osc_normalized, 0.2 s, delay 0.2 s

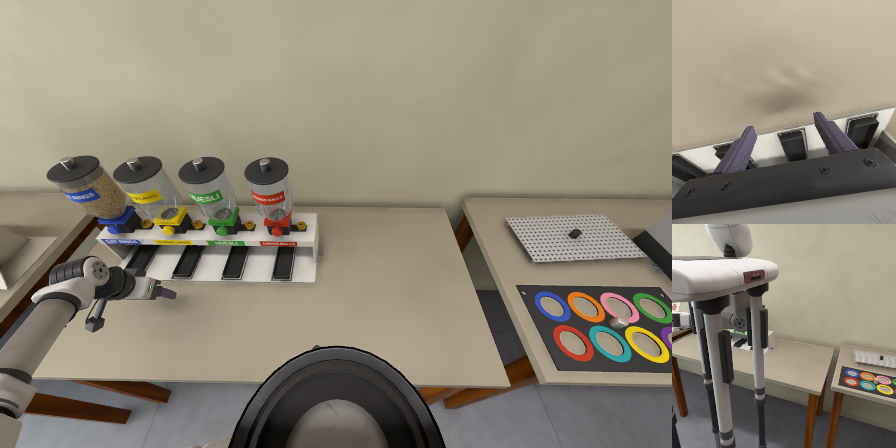R 557 495 85, 29 1 -96, 0 100 1, 80. Base. Head 1 49. Camera 248 1 732, 66 1 -75, 1 -100 0

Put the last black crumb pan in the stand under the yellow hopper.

[-0.004, -0.001, 0.003, 0.000, 0.000, 0.000, -0.45, 0.000, 0.000, 0.000, 0.000, 0.000]
